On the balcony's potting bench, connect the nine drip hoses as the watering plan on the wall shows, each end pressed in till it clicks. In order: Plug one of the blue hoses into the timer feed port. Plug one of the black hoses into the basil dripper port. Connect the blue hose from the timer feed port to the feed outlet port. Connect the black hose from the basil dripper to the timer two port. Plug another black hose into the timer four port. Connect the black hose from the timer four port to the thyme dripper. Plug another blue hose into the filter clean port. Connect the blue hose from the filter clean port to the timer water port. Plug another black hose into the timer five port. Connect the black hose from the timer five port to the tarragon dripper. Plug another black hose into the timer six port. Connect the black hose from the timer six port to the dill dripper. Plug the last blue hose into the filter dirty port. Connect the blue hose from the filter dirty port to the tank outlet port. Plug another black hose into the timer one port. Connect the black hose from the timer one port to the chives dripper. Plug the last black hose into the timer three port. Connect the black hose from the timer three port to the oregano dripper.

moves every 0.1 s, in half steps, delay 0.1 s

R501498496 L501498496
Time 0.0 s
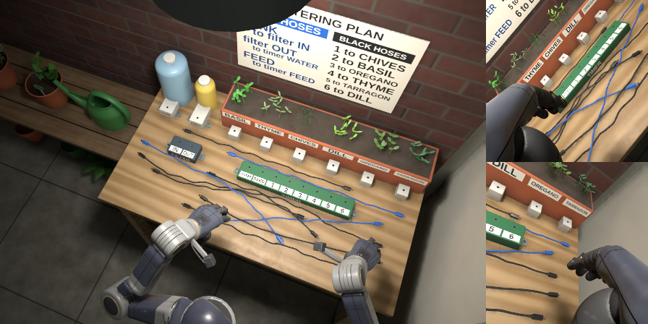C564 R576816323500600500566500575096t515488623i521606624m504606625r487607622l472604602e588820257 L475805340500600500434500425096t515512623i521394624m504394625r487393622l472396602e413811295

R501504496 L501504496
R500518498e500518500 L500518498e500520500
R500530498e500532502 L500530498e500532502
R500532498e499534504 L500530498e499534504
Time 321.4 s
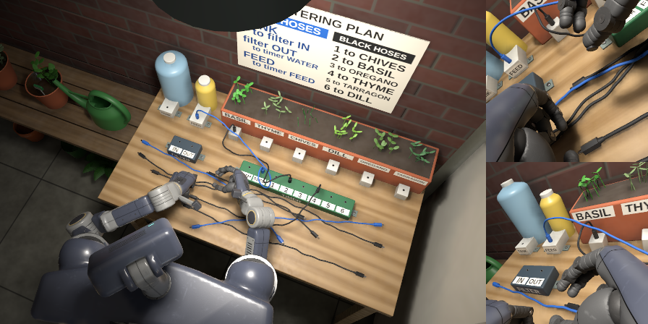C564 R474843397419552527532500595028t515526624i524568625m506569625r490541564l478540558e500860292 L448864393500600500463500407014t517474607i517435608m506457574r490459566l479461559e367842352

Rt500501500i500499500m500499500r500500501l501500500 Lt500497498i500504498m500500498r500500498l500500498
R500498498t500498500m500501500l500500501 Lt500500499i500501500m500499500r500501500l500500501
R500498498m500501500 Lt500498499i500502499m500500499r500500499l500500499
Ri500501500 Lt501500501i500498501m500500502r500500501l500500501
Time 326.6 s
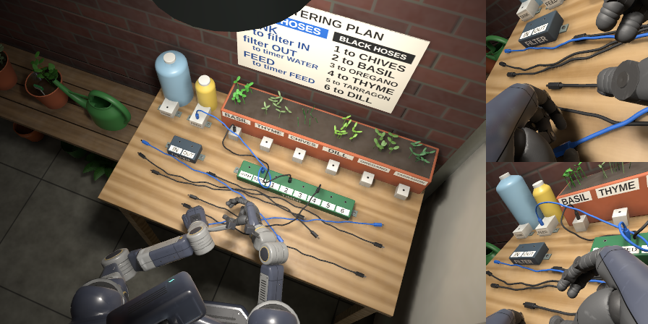C564 R485846368418551527532502595029t515525624i524569625m506569625r490541566l478539560e513860263 L460868363499600500530500405014t518473607i517433608m506456574r490460566l478461559e398848323

hold
hold
hold
hold
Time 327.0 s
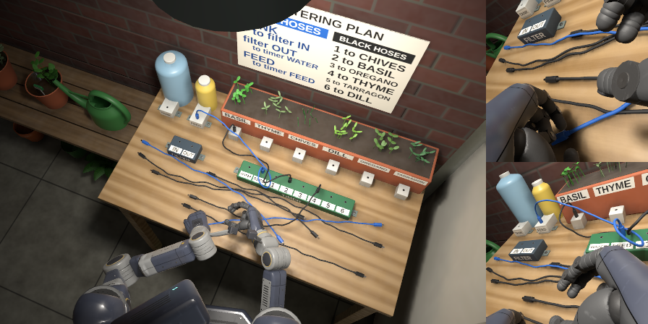C564 R485846367418551526532502595029t515525624i524569625m506569625r490541566l478539560e514860260 L461868362500600499530499405014t518473607i517433608m506456574r490460566l478461559e399848321

hold
hold
hold
hold
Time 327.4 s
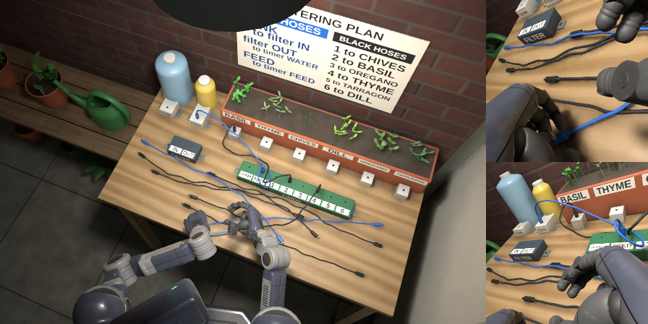C564 R485846366418551526532502595029t515525624i524569625m506569625r490541566l478539560e514860260 L461868361500600499530500405014t518473607i517433608m506456574r490460566l478461559e399848320

hold
R498490502502502500500 L494470513
R495480507502504500500 L487442532
R492476515504506501500 L477434555
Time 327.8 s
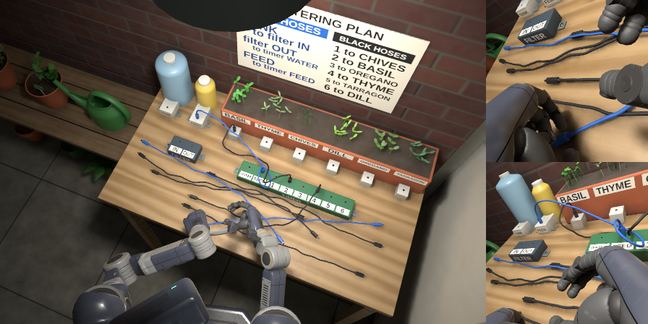C564 R485845367418551527532501595029t515525624i524569625m506569625r490541566l478539560e514860260 L461866363500600499530499405014t518473607i517433608m506456574r490460566l478461559e399847322

R490478523504508501500 L470444574
R488488528506510501500 L464468588e477468533
R485502530506512501500 L464494590502502500500e473476520
R486512524506510501500 L468526580e476492500
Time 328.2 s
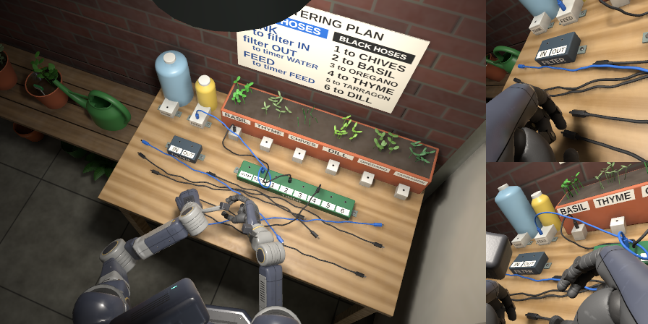C564 R483841372420550533538499593029t515525624i524569625m506569625r490541566l478539560e516860264 L454855378500600499530499405014t518473607i517433608m506456574r490460566l478461559e397840331

R489518517504506501500 L474550565e482506487
R495520509502504500500 L484562536e487516480
R499516504 L494558511502500498500e493518477
R500510500 L500536500
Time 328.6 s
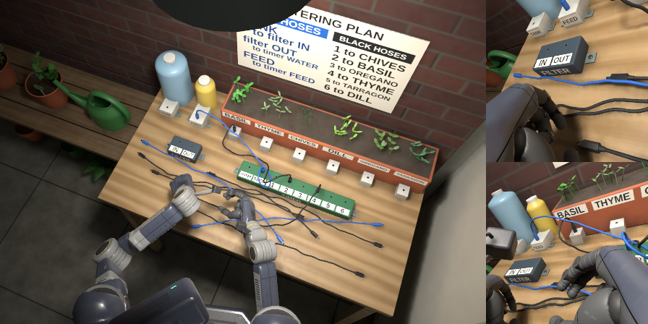C564 R481845377422548539543496590029t515525624i524569625m506569625r490541566l478539560e517860264 L448864393500600499529499404014t518473607i517433608m506456574r490460566l478461559e393840329

hold
hold
hold
L500510498500498500500
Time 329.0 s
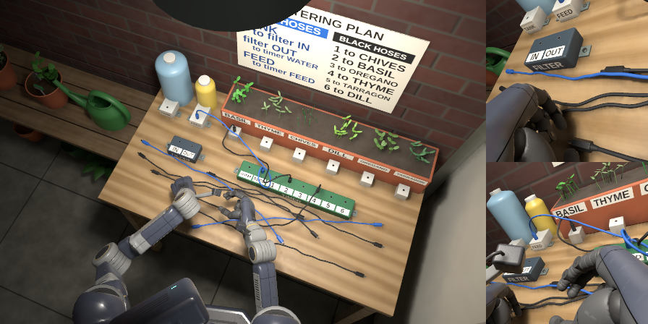C564 R481846377422548539543496590029t515525624i524569625m506569625r490541566l478539560e516860264 L448868393500600500529500404014t518473607i517433608m506456574r490460566l478461559e393842327

L502522498500496500500
L503526496
L501524496
L500520498
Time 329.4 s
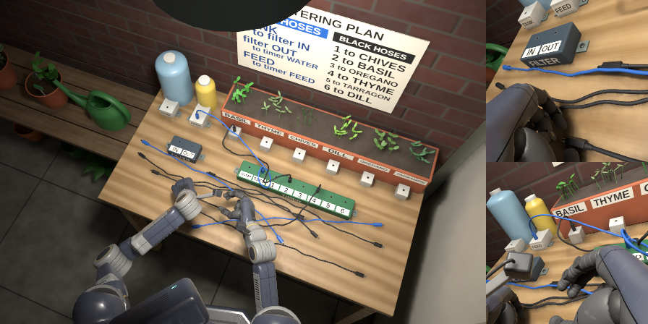C564 R481846377422548539543496590029t515525624i524569625m506569625r490541566l478539560e516860264 L449872393500600500531500405014t518473607i517433608m506456574r490460566l478461559e394843326

L500516498
L500510498
hold
hold
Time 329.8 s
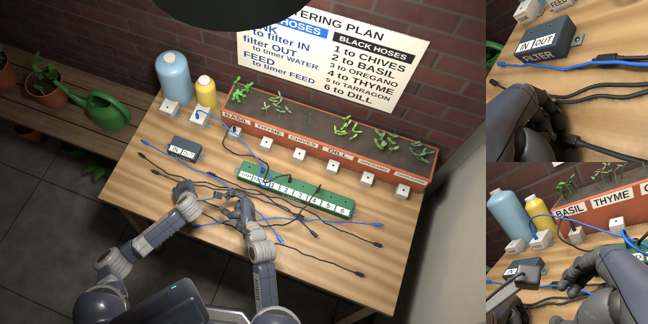C564 R481846377422548539543496590029t515525624i524569625m506569625r490541566l478539560e516860264 L449876393500600500531500405014t518473607i517434608m506456574r490460566l478461559e394844324

Lt499499499i500501500
Lt500495499i501505500
Lt500495500
Li500504500
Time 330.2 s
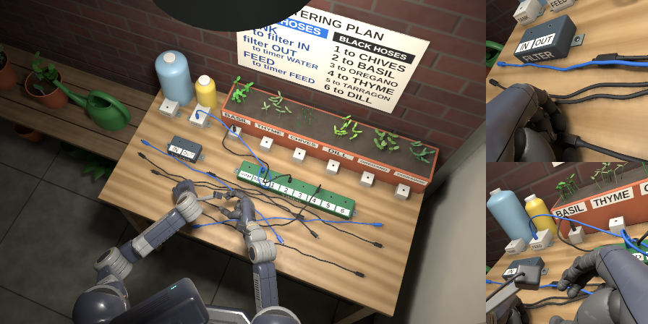C564 R481846377422548539543496590029t515525624i524569625m506569625r490541566l478539560e516860264 L449876393500600500531500405010t517471606i518436607m506456574r490460566l478461559e394844324

Lt500503500i500504500
Lt500502500i499500500
Lt500500499i500502499m500500499r500500499l501500499
Lt500496499i500503499m500500497r500500497l501500497
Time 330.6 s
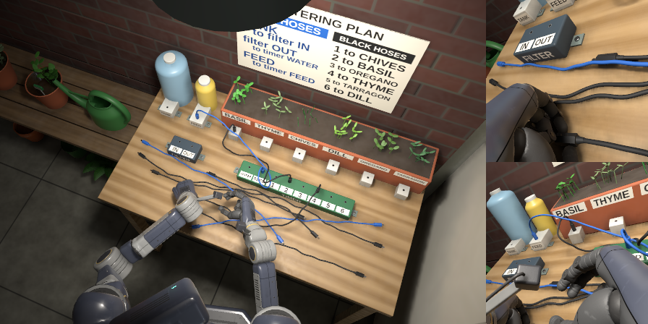C564 R481846377422548539543496590029t515525624i524569625m506569625r490541566l478539560e516860264 L449876393500600500531500405009t517471606i518439607m506457574r490460566l478461559e394844324

hold
Lt500497499m500500497r500500497
Lt500497499i500503499m500500497r500500497l500500498
Lm500500497l500500498
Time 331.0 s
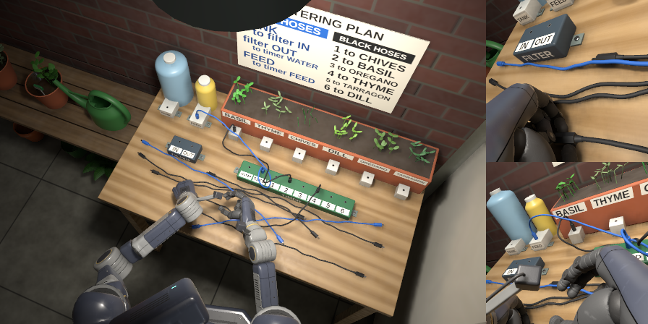C564 R481846377422548539543496590029t515525624i524569625m506569625r490541566l478539560e516860264 L449876393500600500531500405005t517468606i518441607m506456571r490460563l479461556e394844324

Lm500500497r500500497l500499498
Lt500498500i500503500m500500497l500499498
R498500500 L500488498500500498500t501496499i501505499m500500497r500499498
R493502503 L503472496501502494500t501495498i501506498m500500497r500499498l500499498
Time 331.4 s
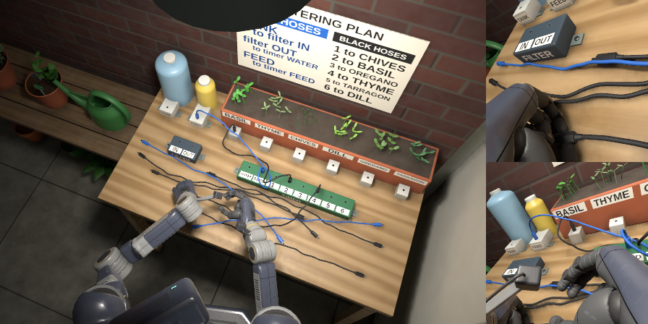C564 R481846377422548539543496590029t515525624i524569625m506569625r490541566l478539560e516860264 L449876393500600500531500405003t517467606i518441607m506456567r490460560l478460554e394844324

R489502504 L507466495500506484500t501493497i501507497r500499498
R489502504 L513470492502512474500m500499498l500499498
R489502504 L516472490503516470500r500499498e478512472
R489502504 L516474490503516468500t500493497e480512471
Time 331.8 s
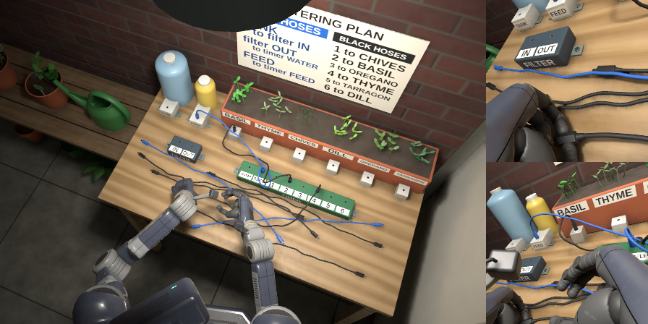C564 R478847378422548539543496590029t515525624i524569625m506569625r490541566l478539560e517860265 L451869392515599501525497403002t518466606i519443607m506456564r490459557l478458551e390846320

R489502504 L515480492503514468500r499499499e485516465
R489504504 L515484492503514470500
R489504504500502500500 L515490492503514470500
R489502504 L513494492502512472500
